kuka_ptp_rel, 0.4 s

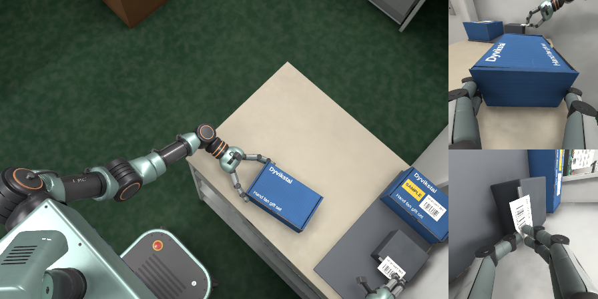R joints 4 41 74 42 -26 -1, 609 -562 911, 82 -15 -56, 55 -11 83, 0, tips 0 -8 146, 12 6 147, -12 8 147. L joints 28 -7 40 71 -70 -18, 560 -58 862, 15 -94 -31, -99 -15 -1, 126, tips 0 73 146, 12 -71 146, -12 -69 147. Torso joints 800. Base. Camera 268 -188 2234, 20 20 -96, 70 -71 0

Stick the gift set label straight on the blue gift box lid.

R: PTP_REL {A1 -0.93, A2 1.05, A3 1.92, A4 -1.04, A5 -0.62, A6 2.44}
R: SET_thumb({thumb_x 0.0, thumb_y 13.9, thumb_z -8.0})
R: SET_index({index_x 0.0, index_y -10.5, index_z -4.6})
R: SET_middle({middle_x 0.0, middle_y -10.9, middle_z -5.1})
L: PTP_REL {A1 -0.38, A2 0.02, A3 0.70, A4 -0.08, A5 -0.14, A6 0.24}
L: GRIP(111.4)
